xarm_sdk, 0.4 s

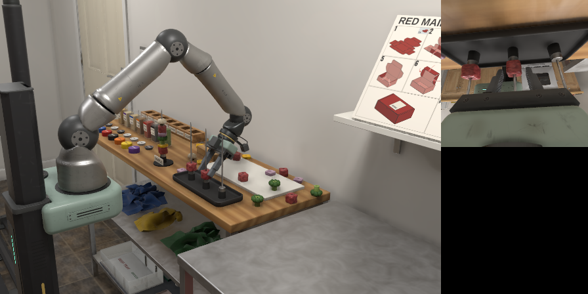R 439 -82 950, -64 1 -77, -1 -100 0, 49. Base. Camera -403 -1340 1532, 55 77 -31, 81 -58 0
arm.set_servo_cartesian([439.1, -82.4, 949.5, -179.9, 39.8, -0.3])
arm.set_gripper_position(376)
base.move(0.0, 0.0, 0.0)

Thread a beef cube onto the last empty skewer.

arm.set_servo_cartesian([455.8, -83.3, 953.5, -179.9, 39.8, -2.4])
